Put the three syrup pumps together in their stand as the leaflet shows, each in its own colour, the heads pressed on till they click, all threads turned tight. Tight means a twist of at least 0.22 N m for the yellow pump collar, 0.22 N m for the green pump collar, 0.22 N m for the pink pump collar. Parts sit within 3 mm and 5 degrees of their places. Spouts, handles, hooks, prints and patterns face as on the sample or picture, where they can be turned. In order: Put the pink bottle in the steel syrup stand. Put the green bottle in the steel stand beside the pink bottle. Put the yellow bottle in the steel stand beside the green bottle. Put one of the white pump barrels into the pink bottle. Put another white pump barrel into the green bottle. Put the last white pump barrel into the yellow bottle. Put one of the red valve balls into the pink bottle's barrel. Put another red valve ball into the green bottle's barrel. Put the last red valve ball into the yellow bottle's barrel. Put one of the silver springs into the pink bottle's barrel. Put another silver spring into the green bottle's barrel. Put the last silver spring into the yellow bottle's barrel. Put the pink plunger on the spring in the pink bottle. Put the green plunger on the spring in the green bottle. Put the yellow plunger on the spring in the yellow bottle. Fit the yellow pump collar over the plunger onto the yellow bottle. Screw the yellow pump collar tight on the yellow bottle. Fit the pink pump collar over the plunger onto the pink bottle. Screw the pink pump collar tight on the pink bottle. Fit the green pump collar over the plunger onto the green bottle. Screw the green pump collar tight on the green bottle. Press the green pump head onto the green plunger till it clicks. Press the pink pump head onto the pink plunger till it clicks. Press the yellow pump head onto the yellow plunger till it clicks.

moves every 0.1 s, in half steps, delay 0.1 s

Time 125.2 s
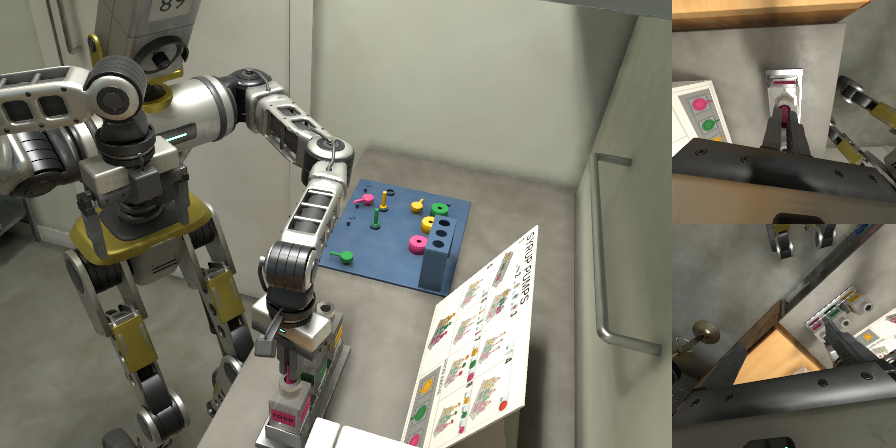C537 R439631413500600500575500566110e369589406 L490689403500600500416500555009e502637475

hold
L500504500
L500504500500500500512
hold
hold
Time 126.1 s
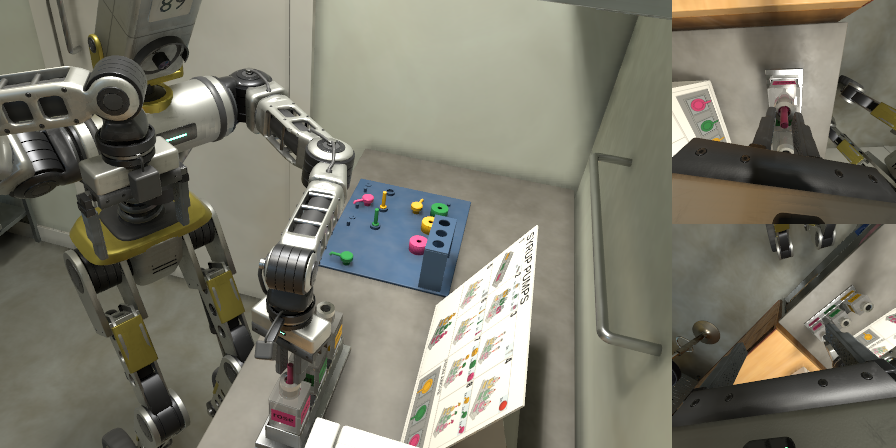C537 R439631412500600500575500566110e369589406 L490689404500600500416500555024e502638475

L512440538
L523448570500502500500
L533476598
L537504617501502501500
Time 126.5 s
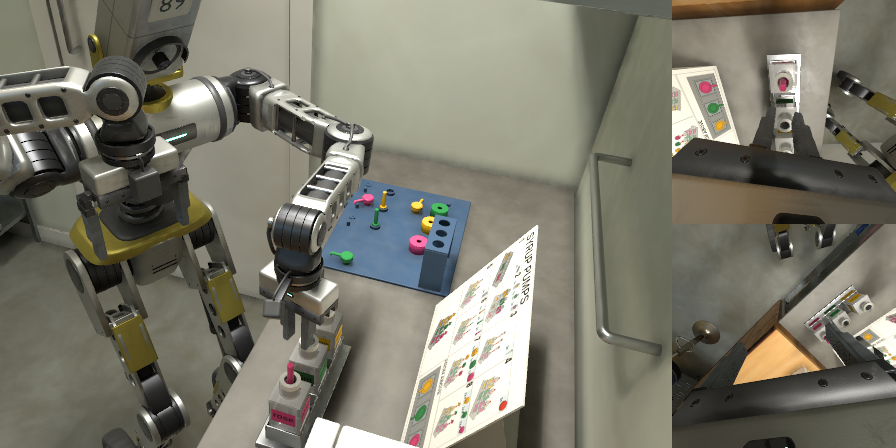C537 R439631413500600500575500566110e369589406 L494678414500600499417501556024e510633481

L537520625501502501500
L538522627
L538524627503502500500
L540526625
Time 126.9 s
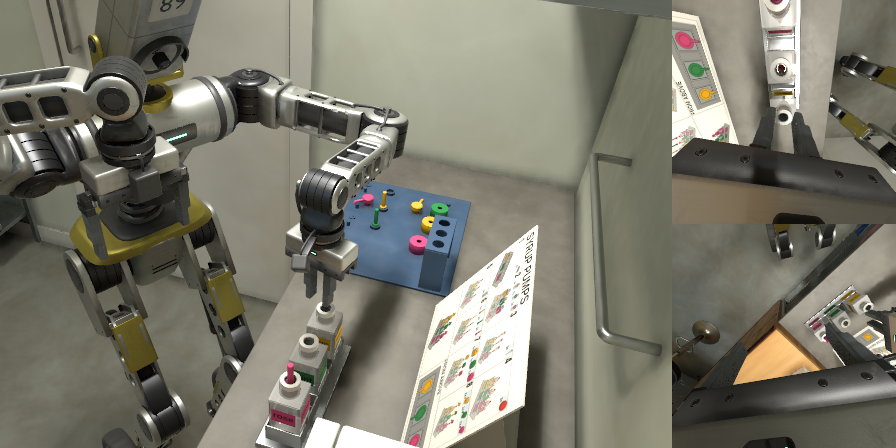C537 R439631413500600500575500566110e369589406 L502681440500600499418501557024e528636503

L539528624501502501500
L539530624501502501500
L537532625503502500500
L539532624
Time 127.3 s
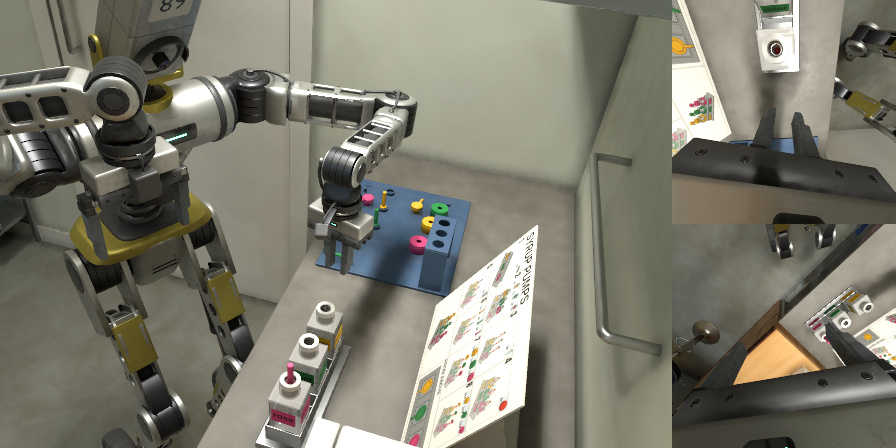C537 R439631413500600500575500566110e369589406 L510687467500600499418501558024e536640530

L539532624501502501500
L539532624501504501500
L537530622
L537530622
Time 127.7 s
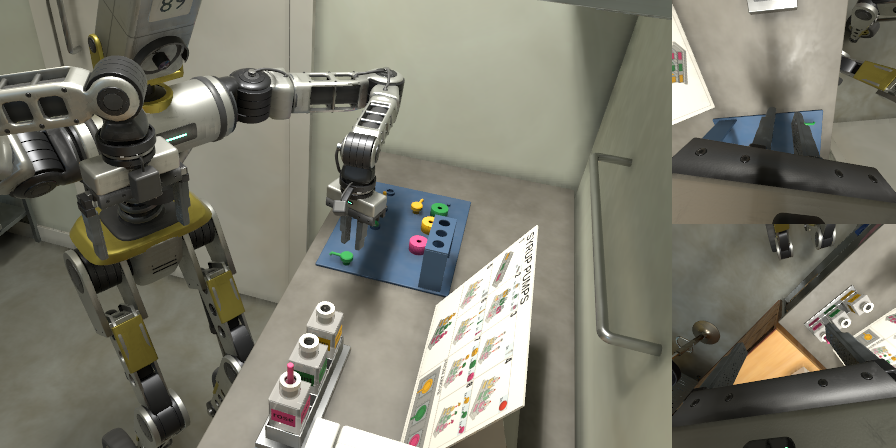C537 R440631413500600500575500566110e369589406 L518694494500600500420500559024e532640561

L537530622500502500500
L540530622
L540530622501502499500e412470596
L539530621e411474580
